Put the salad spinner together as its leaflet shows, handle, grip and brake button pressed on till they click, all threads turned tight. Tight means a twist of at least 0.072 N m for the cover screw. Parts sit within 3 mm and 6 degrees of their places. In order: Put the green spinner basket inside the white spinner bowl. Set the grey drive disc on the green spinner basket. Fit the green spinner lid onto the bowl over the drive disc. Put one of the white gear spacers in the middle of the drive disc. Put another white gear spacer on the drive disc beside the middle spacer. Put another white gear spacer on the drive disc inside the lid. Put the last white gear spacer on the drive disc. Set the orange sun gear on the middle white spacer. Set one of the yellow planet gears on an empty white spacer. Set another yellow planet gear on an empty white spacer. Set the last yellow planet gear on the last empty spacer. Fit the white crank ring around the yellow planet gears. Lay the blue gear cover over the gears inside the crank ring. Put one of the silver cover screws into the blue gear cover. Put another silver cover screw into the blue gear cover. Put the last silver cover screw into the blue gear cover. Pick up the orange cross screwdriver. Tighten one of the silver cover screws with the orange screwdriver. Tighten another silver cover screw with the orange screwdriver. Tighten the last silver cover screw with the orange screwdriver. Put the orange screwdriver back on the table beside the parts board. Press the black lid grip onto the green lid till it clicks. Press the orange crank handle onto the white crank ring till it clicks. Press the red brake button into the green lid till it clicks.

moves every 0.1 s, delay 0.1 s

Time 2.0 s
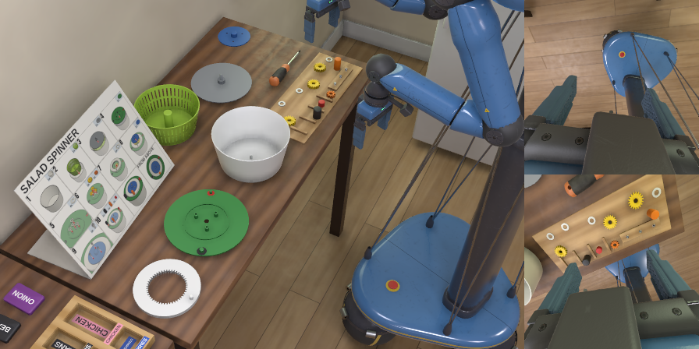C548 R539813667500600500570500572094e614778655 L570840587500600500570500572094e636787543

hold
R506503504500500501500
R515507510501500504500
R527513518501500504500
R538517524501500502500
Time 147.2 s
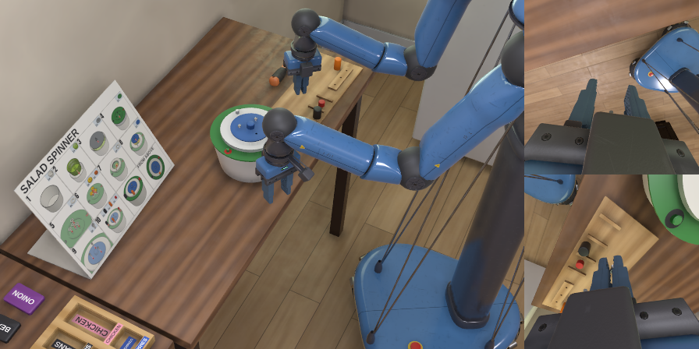C548 R521832622497600501404498473008e598798615 L506826522500600500582500557041e582790511

R462487446
R462488447499500500500
R463490449499500498500
R467494453499500496500
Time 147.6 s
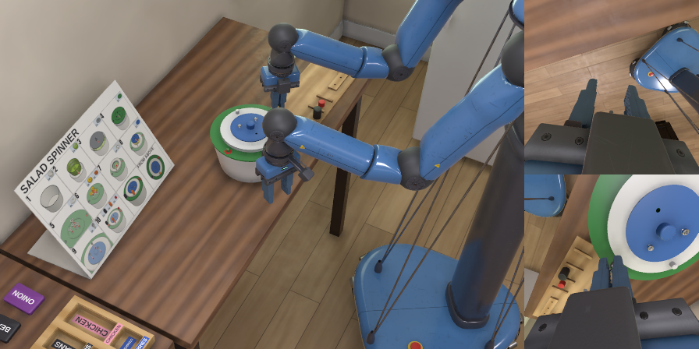C548 R503826596497600501404497473008e577791607 L506826522500600500582500557041e582790511

R475505464
R484515477
R492514489
R498508498
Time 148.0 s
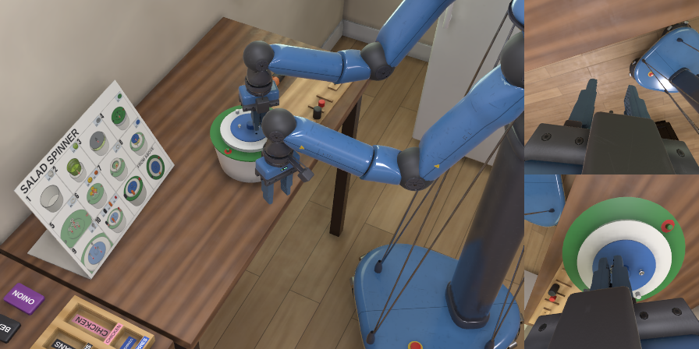C548 R493829582500600500404500473008e569786601 L506826522500600500582500557041e582790511

hold
hold
R500500500
hold
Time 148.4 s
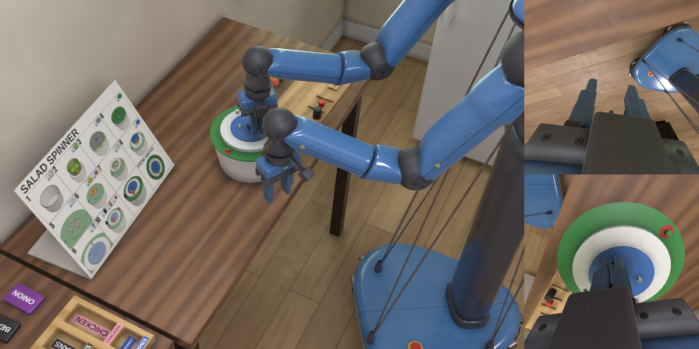C548 R493831582500600500404500473008e569787602 L506826522500600500582500557041e582790511

hold
R500501500
R500502500
R500505500
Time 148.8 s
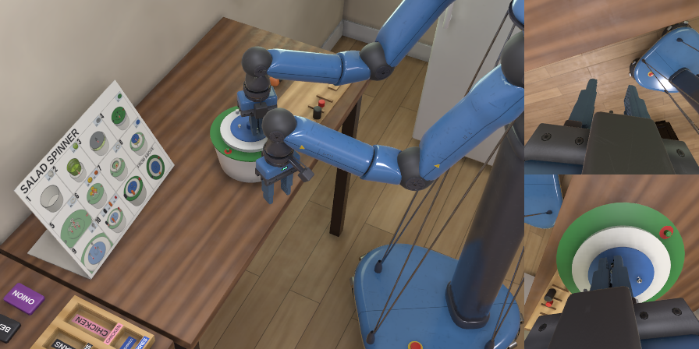C548 R493831582500600500404500473008e569787602 L506826522500600500582500557041e582790511

R500507500
R500505500
hold
hold
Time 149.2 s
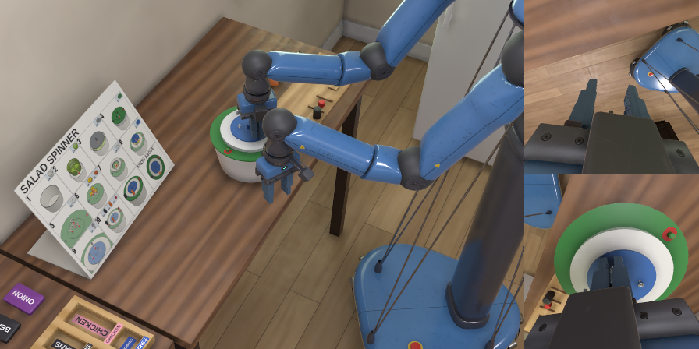C548 R493833582500600500404500473008e570787602 L506826522500600500582500557041e582790511

hold
R500500500500500500510
R500500500500500500508
hold
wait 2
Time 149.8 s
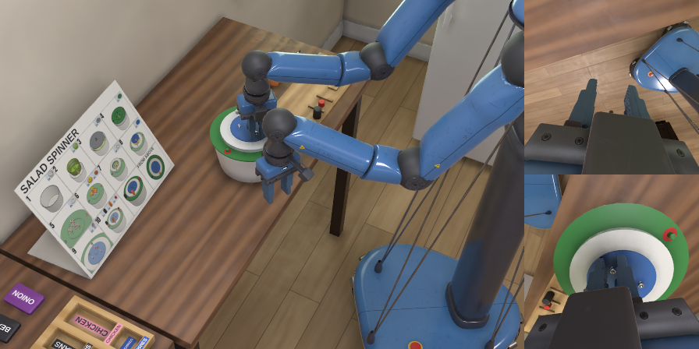C548 R493834582500600500404500473016e570787602 L506826522500600500582500557041e582790511

hold
R501495500
R500488500
R501483506500501500530
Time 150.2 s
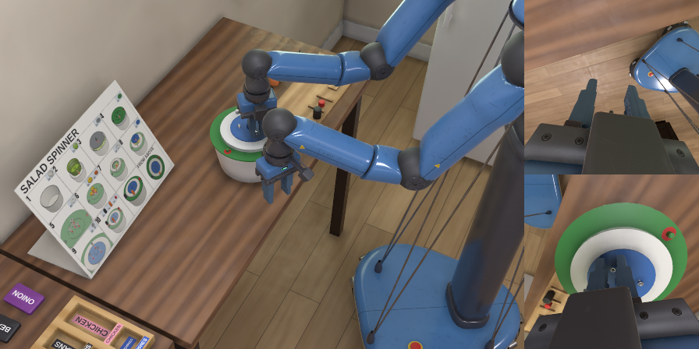C548 R493831582500600500404500473016e569787602 L506826522500600500582500557041e582790511

R504482517500503500500
R508488533500506500500
R511499549500510500500
R513508560500512499500
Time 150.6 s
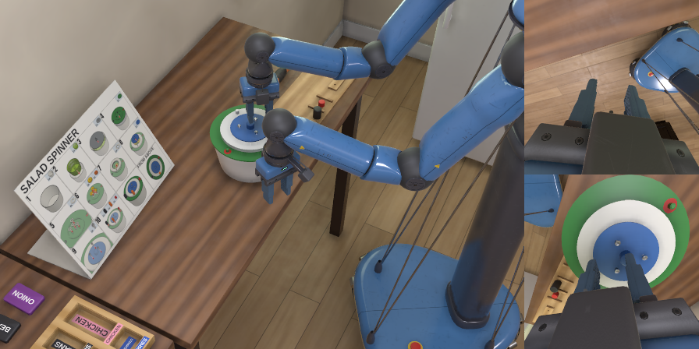C548 R495826592499600500402499480045e571788605 L506826522500600500582500557041e582790511

R514512564500512499500
R513514564501513500500
R513515564501513500500
R514516563501512500500
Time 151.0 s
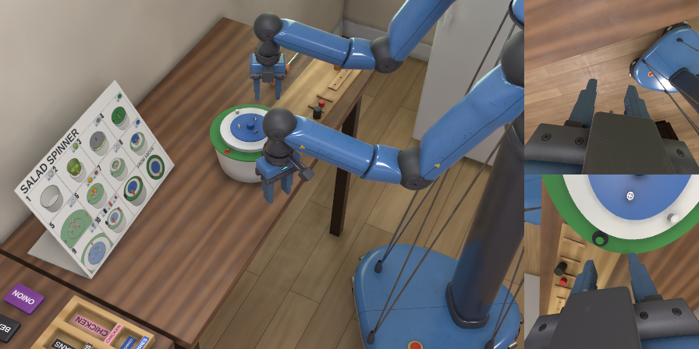C548 R501833624500600500400500501046e579792617 L506826522500600500582500557041e582790511

R514516563501513500500
R513516563501513500500
R513517564500512500500
R513517564500512500500
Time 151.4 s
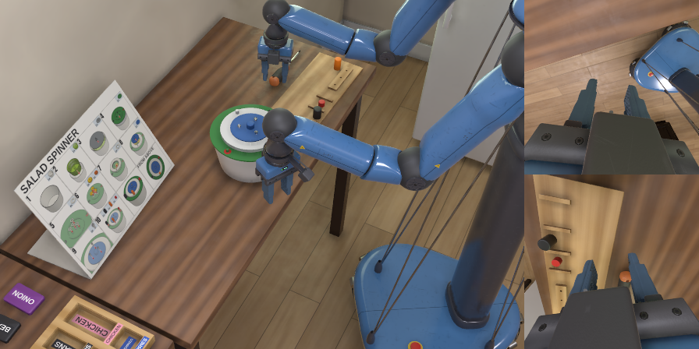C548 R506839648500600500402500518046e581793623 L506826522500600500582500557041e582790511

R513517564501513500500
R513518562501513500500
R512519560501512500500
R511519551501510500500
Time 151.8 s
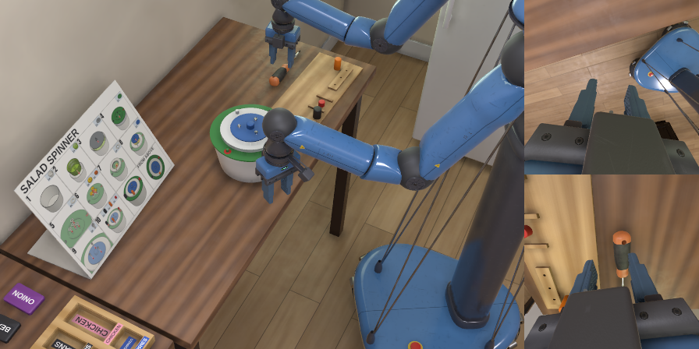C548 R512848679500600499408501539046e579789636 L506826522500600500582500557041e582790511

R508518537501507500500
R504513522501504500500
R501505509
hold
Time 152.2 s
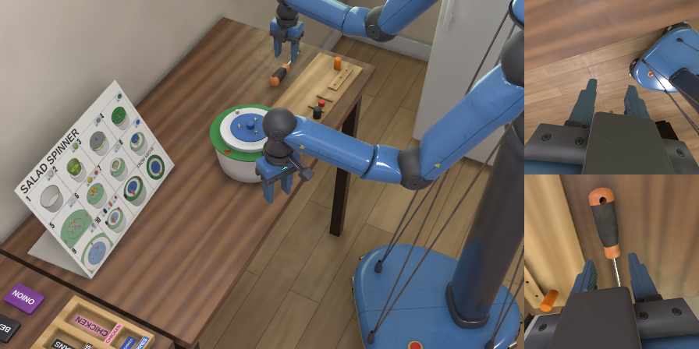C548 R514854690500600500411501545046e577787642 L506826522500600500582500557041e582790511

hold
hold
hold
R500511500
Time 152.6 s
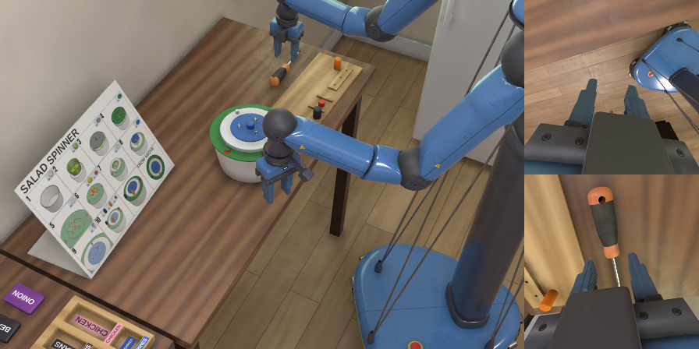C548 R514854690500600500411500545046e577787642 L506826522500600500582500557041e582790511

R500521500
R500522499
R500518500
R500516500
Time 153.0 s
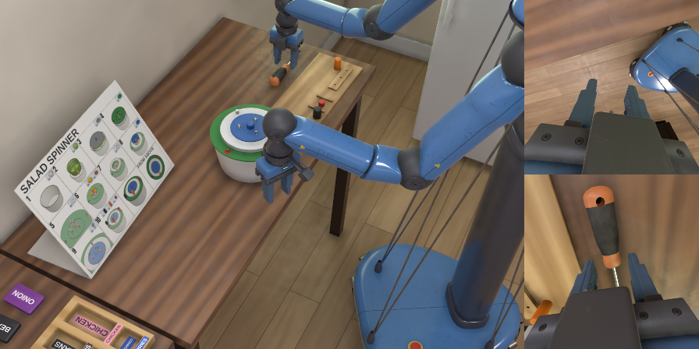C548 R514863690501600500411501545046e576785643 L506826522500600500582500557041e582790511

R500515500
R501509499
hold
hold
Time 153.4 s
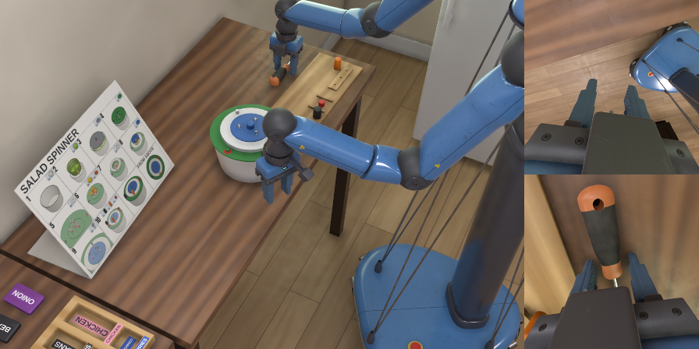C548 R514867690500600500411500545046e575785643 L506826522500600500582500557041e582790511

R500500500500500501460
R500500500500500500460
R500499500500500500460
hold
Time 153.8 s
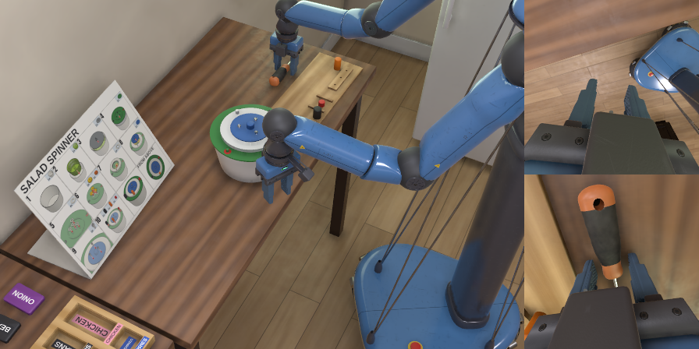C548 R514867690500600500411500545046e575785643 L506826522500600500582500557041e582790511

hold
R500500500500500500465
hold
hold
hold
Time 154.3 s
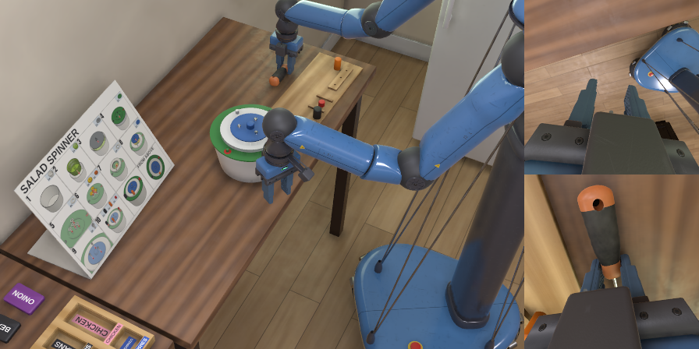C548 R514867690500600500411500545027e575785643 L506826522500600500582500557041e582790511

hold
R501494500 L498495510503491501515
R500487498 L496489521506480501500
R497476488497499502500 L493483531509470500500
R494467476493497504500 L492479539512463500500
